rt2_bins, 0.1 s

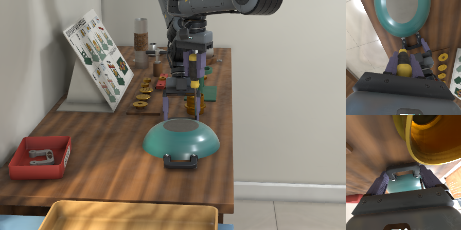R 72 -101 22, 26 42 -87, -85 52 0, 85. L 53 -57 175, 0 1 -100, 48 -88 -1, 30. Base. Camera 910 1319 643, -46 -81 -35, -87 50 -1

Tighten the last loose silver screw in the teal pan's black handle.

0 128 128 128 128 128 128 51 128 128 128 127 129 171 254 128 128 128
